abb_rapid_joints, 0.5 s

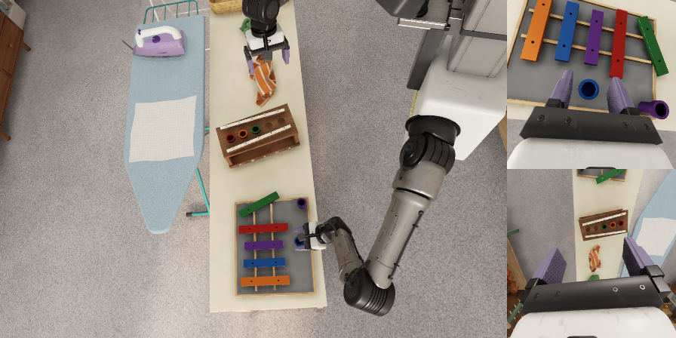R joints 108 9 -81 76 113 -93 127, 515 69 600, -6 25 -97, 82 57 10, 94. L joints 28 76 -92 116 -26 -61 -55, 339 457 95, 73 29 -62, 36 -93 0, 56. Torso joints 494. Base. Camera 190 682 1483, 27 -30 -92, -93 -32 -17
T_ROB_R: MoveAbsJ [108.1,8.5,-80.8,76.0,112.9,-92.5,126.7], vmax, fine, tool0;
T_ROB_R: g_MoveTo 94.0;
T_ROB_L: MoveAbsJ [27.6,76.3,-91.6,115.9,-26.4,-60.6,-55.2], vmax, fine, tool0;
T_ROB_L: g_MoveTo 56.3;
Set_torso [493.6];
Set_base [0.0,0.0,0.0];

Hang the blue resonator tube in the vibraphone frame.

T_ROB_R: MoveAbsJ [108.1,8.6,-80.8,76.1,112.9,-92.5,126.8], vmax, fine, tool0;
T_ROB_L: MoveAbsJ [29.1,74.2,-94.2,112.8,-27.3,-60.3,-53.4], vmax, fine, tool0;
T_ROB_L: g_MoveTo 26.3;
